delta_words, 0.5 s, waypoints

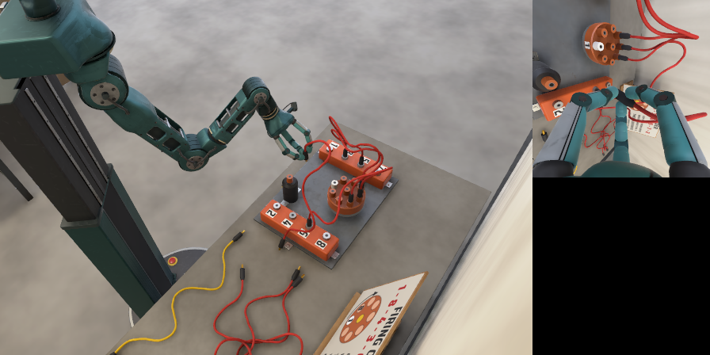R 43 917 853, 61 64 -46, 19 -68 -71, 15, tips 0 -15 154, 14 8 151, -15 8 152. Base. Camera 1180, -6 77 64, 100 8 0

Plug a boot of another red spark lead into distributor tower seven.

R right 72 down 69 near 45 ccw 1 tipleft 4 close 15t500501500i489495495m511494494 B500500500
